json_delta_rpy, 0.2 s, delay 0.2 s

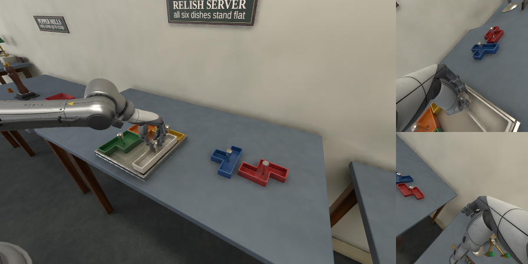R 377 -416 298, 0 0 -100, 100 0 0, 104, tips 9 -10 133, 25 112 135, 7 113 135, -11 113 131. L 544 292 84, 0 -2 -100, -76 65 -1, 14, tips 16 -35 134, 25 -65 136, 6 -65 135, -11 -60 131. Base. Head 15 36. Camera 138 22 472, 78 21 -59, 26 -97 0

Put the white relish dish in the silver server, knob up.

{"left": {"position": {"x": -0.1, "y": -0.1, "z": -4.2}, "grip": 0.00}}
